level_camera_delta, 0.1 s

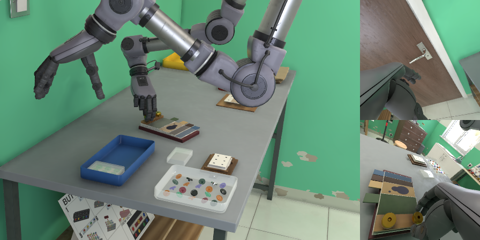R -76 575 1561, 0 100 1, 39 1 -92, 28, tips 15 26 124, 23 70 125, 5 69 125, -12 42 56, -28 40 51. L -205 309 947, 0 100 0, 100 0 0, 96, tips 15 12 123, 26 -105 124, 5 -106 125, -16 -106 122, -40 -102 103. Base. Camera 626, 2 35 94, 100 -6 0

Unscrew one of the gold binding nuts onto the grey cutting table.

R501500499499556500507t500496501i500502500m500503500r500498508l501498506 L500500500500500500500 B500500500
